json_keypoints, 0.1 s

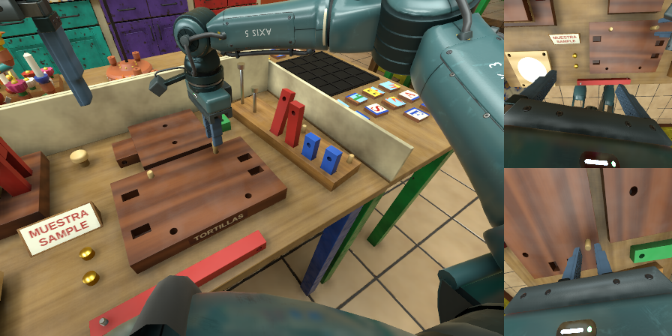R 535 -59 84, 1 -1 -100, 97 26 0, 24. L 389 149 286, 0 0 -100, 0 -100 0, 110. Base. Head -16 46. Camera 107 -23 412, 67 -20 -71, -28 -96 0
{"right": {"points": [534.7, -58.1, 204.3, 513.9, -64.6, 84.2, 556.8, -53.0, 84.4]}, "left": {"points": [389.0, 148.9, 406.0, 389.2, 83.9, 286.0, 389.1, 213.9, 286.0]}, "base": [0.0, 0.0, 0.000], "head": [-0.283, 0.795]}

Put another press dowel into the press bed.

{"right": {"points": [534.9, -58.0, 205.9, 514.1, -64.6, 85.9, 557.0, -53.0, 86.0]}, "left": {"points": [389.2, 148.9, 405.8, 389.4, 83.9, 285.8, 389.2, 213.9, 285.8]}, "base": [-0.1, 0.0, 0.000]}
